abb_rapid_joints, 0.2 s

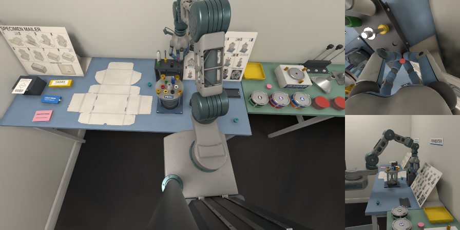R joints -1 -8 31 88 0 61 91, 653 79 160, 0 0 -100, 15 -99 0, 13, tips 0 -16 157, 16 0 158, 0 16 157, -15 0 158. Torso joints 588. Base. Camera -1 160 756, 40 -2 -92, -6 -100 0
MoveAbsJ [-1.5,-8.3,30.5,88.3,-0.2,61.1,91.2], vmax, fine, tool0;
g_MoveTo 12.9;
Set_thumb [0.0,-16.2,156.5];
Set_index [16.2,0.0,157.7];
Set_middle [0.0,15.7,157.2];
Set_ring [-15.5,0.0,157.7];
Set_torso [588.4];
Set_base [0.0,0.0,0.0];

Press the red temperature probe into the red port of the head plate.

MoveAbsJ [-1.6,-8.1,29.1,87.0,-0.2,63.8,91.1], vmax, fine, tool0;
g_MoveTo 0.0;
Set_thumb [0.0,-9.7,153.2];
Set_index [2.5,0.0,151.2];
Set_middle [0.0,3.7,151.3];
Set_ring [-2.4,0.0,151.3];
